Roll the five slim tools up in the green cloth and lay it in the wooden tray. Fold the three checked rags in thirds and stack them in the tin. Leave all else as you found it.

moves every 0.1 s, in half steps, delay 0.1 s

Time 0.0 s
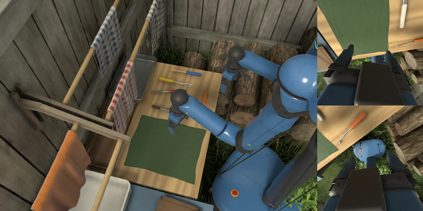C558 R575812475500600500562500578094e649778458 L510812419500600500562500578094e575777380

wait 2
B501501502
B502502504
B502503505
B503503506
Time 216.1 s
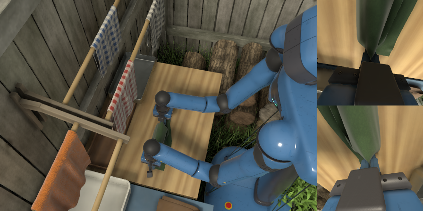C558 R490853446498600501404498528008e568816450 L476854384494600501596506472008e551822360

hold
hold
hold
hold
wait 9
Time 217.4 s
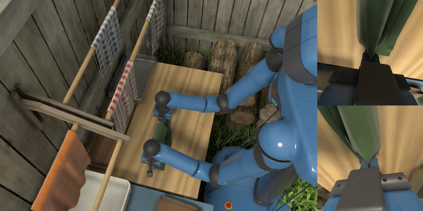C558 R490853446498600500404498528008e568816450 L476854384494600501596506472008e551822360

hold
hold
hold
hold
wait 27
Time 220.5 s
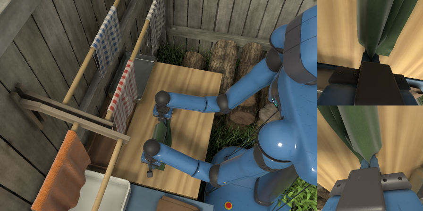C558 R490853446498600501404498528008e568816450 L476854384494600501596506472008e551822360

hold
hold
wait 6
R500500500501500502500 L500498500
R500496500 L500494500501500502500
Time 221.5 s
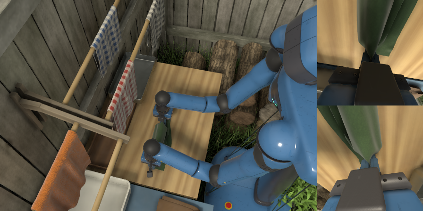C558 R490853446498600501404498528008e568816450 L476854384494600501596506472008e551822360

R498492501501500504500 L499490502501500504500
R498488499502500506500 L497486503502500506500
R498484499502500508500 L495482504502500506500
R496482499503500510500 L495482504502500506500
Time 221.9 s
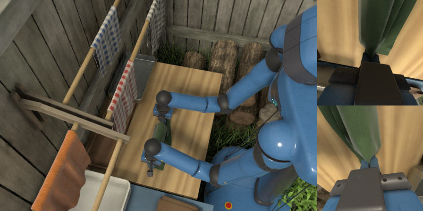C558 R490851445495600501404495528008e569817450 L475851384491600502596509473008e551822360

R496482499503500510500 L495480506502500508500
R496480499503500510500 L495480506502500508500
R494480500503500510500 L493482504502500508500
R490480501503500510500 L487480506502500508500
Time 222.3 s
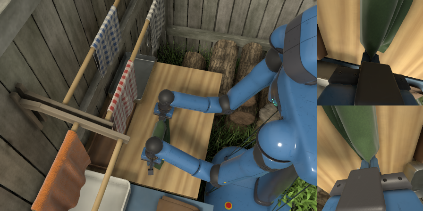C558 R488847445487599504405486527008e571818449 L474847385485599504595515473008e551822360

R486480502503500510500 L483480507503502510500
R484478503503500512500 L479480506503502510500
R485478504503500512500 L479480506503500510500
R485482504503500510500 L479480508503498510500
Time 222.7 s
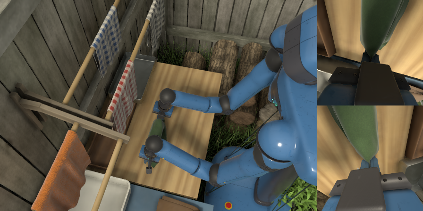C558 R486843446480598506406479527008e570818449 L470843387480598506594521472008e550822360

R488486503502500508500 L485486506502500508500
R492490502502500506500 L488490503
L494494502502500501500
hold
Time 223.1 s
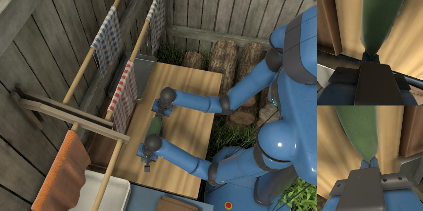C558 R483841447475597507407474527008e570818449 L467840388475597507593526473008e549821361

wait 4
R500498500
R496494499501500502500 L496496501501500502500
R490490501502500506500 L490490503502500506500
R483486505503500510500 L483484505503500510500
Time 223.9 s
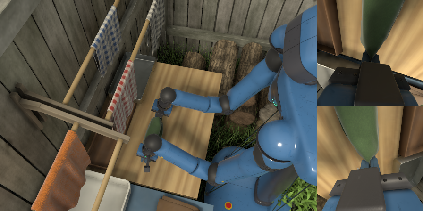C558 R483840447475596508407474527008e570817449 L466840388475597508593526473008e548821361

R475480507503500512500 L475480507503500512500
R469474509502500514500 L468476511504500513500
R465474510503500516500 L462474511504500515500
R460474512505500517500 L458474512505500517500
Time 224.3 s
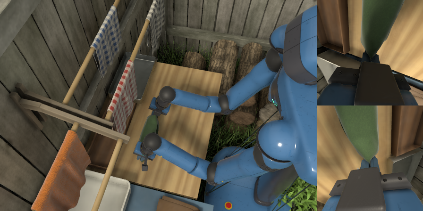C558 R477836448466593510410464526008e568816449 L460836390466593510590536474008e546820362

R458474512505500517500 L458476512505500517500
R460478512504500515500 L460478512504500515500
R462484511504500513500 L460482512504500513500
R462488511503500512500 L460488512503500512500
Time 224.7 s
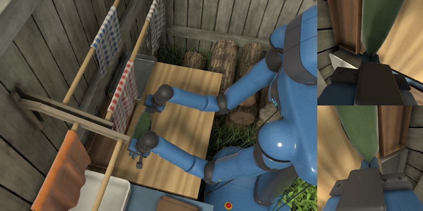C558 R468831451455588513415453525008e565815449 L451831392455588513585547475008e543818363

R462492513503500510500 L460492512503500510500
R460494514503500510500 L458492512503500510500
R458492512503500510500 L458492512503500510500
R456492513502500508500 L456492513503500510500
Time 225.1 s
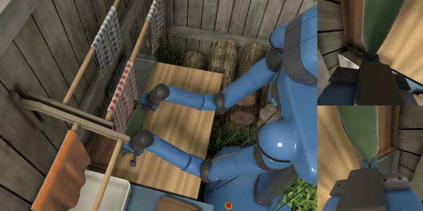C558 R460830453450585515418448524008e562813450 L443830395450585515582552476007e540816364

R454494513502500508500 L456494513502500508500
R454494513502500508500 L456494515502500508500
R456494513500500508500 L456496515502500508500
R458496512500500508500 L458496512502500506500
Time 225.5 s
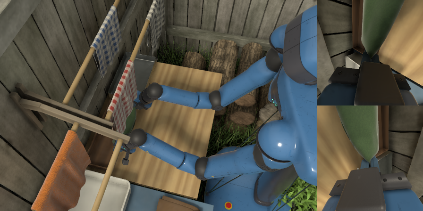C558 R450828456445582516421443523008e556809450 L433829398445582516579557477007e534813365

R460496512502500506500 L462496511502500506500
R462498511502500506500 L462498511502500506500
R461498509 L460500512
R459502510501500504500 L460502512501500504500
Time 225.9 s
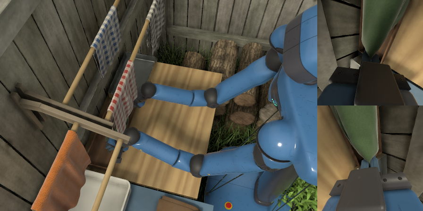C558 R440828459442580517424439522008e551804451 L423828400442580517576561478007e529808367

R458504512502500506500 L458502512502500506500
R460506514 L460504512
R462504511501500504500 L464504511501500504500
R467504509 L468506511
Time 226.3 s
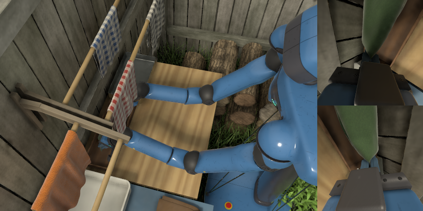C558 R430830462440578518425437522008e544796452 L413829403440578517575563478007e522802369

R473504508501500504500 L471504508501500504500
R481502506 L481502506
R488500503 L488500503
R494498502
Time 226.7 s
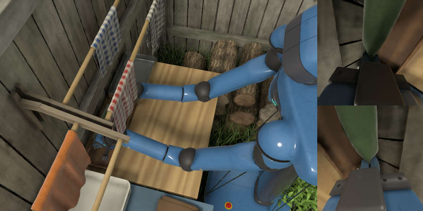C558 R424831464438577518426436522008e540792453 L407831405438577517574564479007e519798370

hold
L502500499
hold
hold
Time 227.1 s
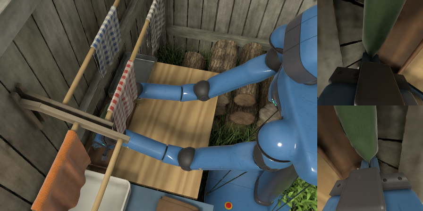C558 R424831464438577518427436522008e540791453 L407831405438577517574564479007e518798370

hold
R502498499
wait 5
R500502500 L500502500
R498508499 L498506501
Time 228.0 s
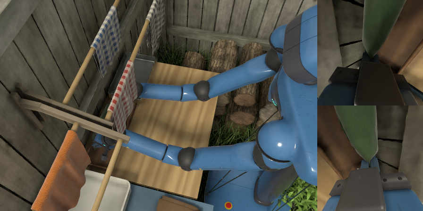C558 R424831464438577518426436521008e540792453 L407831405438577517574564479007e518798370

R496514499 L496512499
R495516497 L496518499
R497518497 L498520499
R498520499 L498518499
